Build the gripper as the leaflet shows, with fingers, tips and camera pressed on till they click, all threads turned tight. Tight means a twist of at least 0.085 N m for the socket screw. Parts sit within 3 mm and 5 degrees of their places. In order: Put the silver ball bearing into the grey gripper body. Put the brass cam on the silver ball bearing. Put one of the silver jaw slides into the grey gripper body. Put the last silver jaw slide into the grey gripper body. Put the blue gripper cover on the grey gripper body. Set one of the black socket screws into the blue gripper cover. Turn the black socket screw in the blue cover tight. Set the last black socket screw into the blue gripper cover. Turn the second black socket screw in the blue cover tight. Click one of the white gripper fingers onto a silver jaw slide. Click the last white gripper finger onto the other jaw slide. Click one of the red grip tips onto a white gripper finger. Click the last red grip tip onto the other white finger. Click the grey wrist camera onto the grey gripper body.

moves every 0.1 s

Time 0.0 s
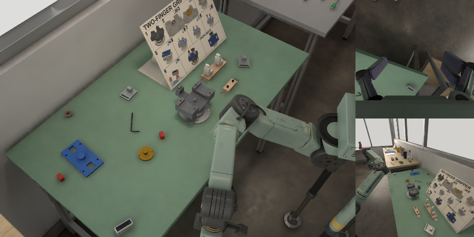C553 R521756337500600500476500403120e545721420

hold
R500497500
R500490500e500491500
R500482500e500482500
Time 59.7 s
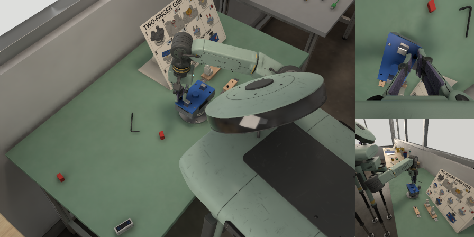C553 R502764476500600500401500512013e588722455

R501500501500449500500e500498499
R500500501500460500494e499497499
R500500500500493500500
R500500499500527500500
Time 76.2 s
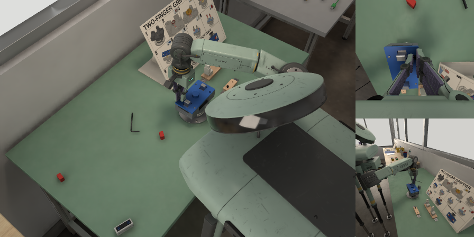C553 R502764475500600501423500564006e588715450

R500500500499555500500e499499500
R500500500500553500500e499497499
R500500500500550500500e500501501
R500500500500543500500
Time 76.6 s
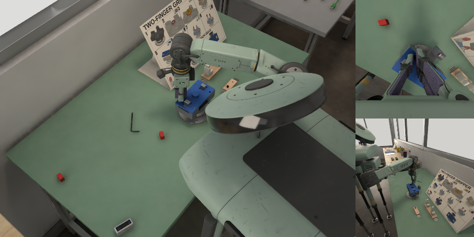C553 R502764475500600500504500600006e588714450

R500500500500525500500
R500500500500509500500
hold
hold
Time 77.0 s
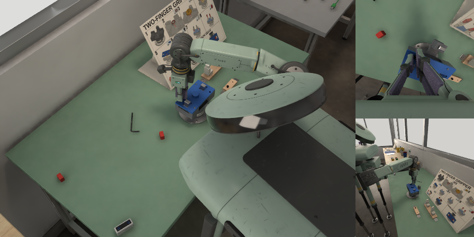C553 R502764475500600500526500597006e588712449

R500500500500481500507
R501500501500462500500
R501500501500451500500
R500500500500447500500
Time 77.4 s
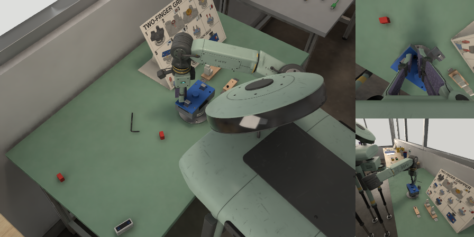C553 R502764476500600500489500599013e588720453

R499500500500446500500e498512507
R500501501500446500500e499503502
R501500500501445500500e500499499
R500500500501445500500e500498499
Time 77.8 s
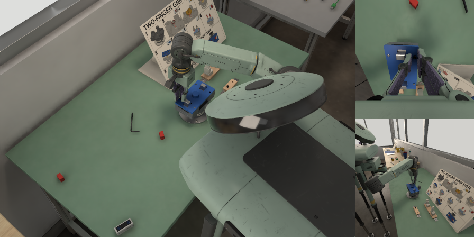C553 R502764476500600500414500550013e588723455

R500500500500446499500e500500501
R500500501500446499500e500498500
R501500501500450500500e501502500
R501500500500460500494e501495497
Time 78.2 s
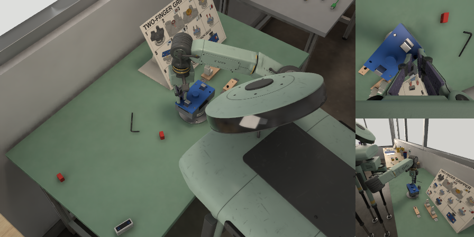C553 R502764476500600500404500473013e588723455

R500500500500492500500e501484492
R500500500500527500500
R501500500500547500500
R501500499500553500500e500485491
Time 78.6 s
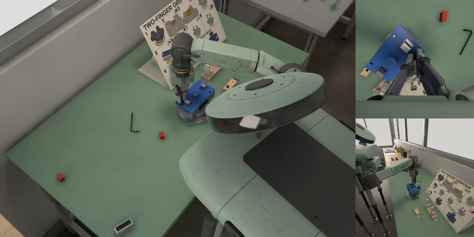C553 R502764476500600500400500496006e588716451

R500500499500555500500e500498498
R500500499500555500500e500499499
R500500499500555500500e500500500
R500500499500555500500e500503502
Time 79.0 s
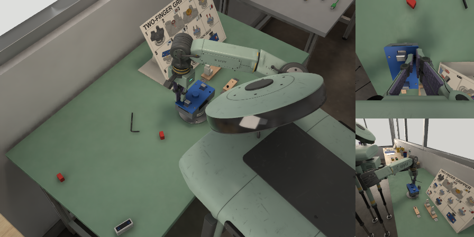C553 R502764475500600500430500572006e588714450

R500500500500554500500e500500501
R500500500500554500500e499500501
R500500500500550500500e499497499
R500500500500540500500e500504502
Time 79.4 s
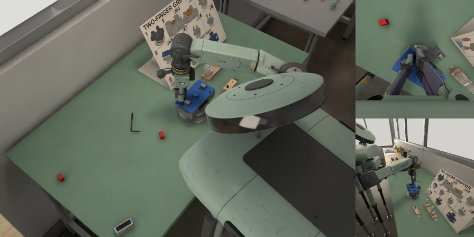C553 R502764475500600500503500600005e588714450

R500500500500508500500e500516509
R501500500500473500507e500516508
R501500500500454500500
R501500501500448500500e499517509
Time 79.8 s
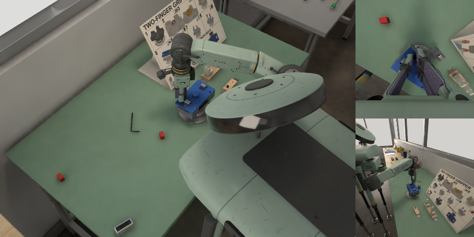C553 R502764475500600500489500599008e588721454

R500501501500445500500e499507504
R500500501500445500500e499499500
R500500500500445499500e499501501
R500500500500446500500e500498499
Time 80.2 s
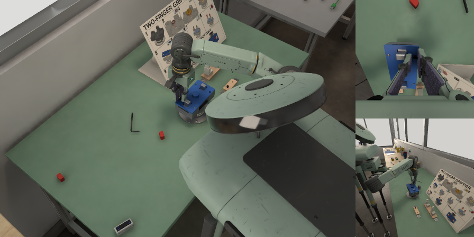C553 R502764476500600500413500550013e588723455

R500500500500446500500e500500500
R501500501500447500500e500500500
R501500501500449500500e500500500
R501500501500460500494e501495497
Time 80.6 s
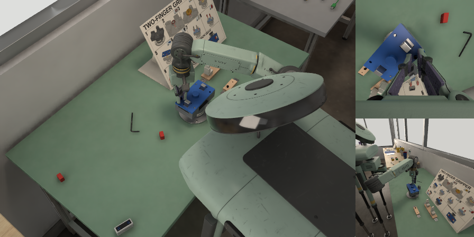C553 R502764476500600500404500473013e588723455

R500500500500492500500
R500500499500527500500
R500500499500546500500e501476487
R501500499500554500500e500484491
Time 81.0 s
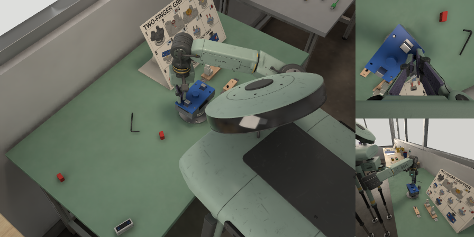C553 R502764476500600500400500496006e588716451

R500500499500555500500e500493496
R500500499500555500500e499497499
R500500499500555500500e499499500
R500500499500555500500e499501501
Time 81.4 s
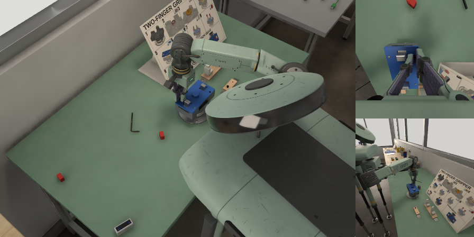C553 R502764475500600500430500571006e588714450

R500500500500555500500e499502501
R500500500500554500500e499501501
R500500500500550500500e499498500
R500500500500541500500e499499500
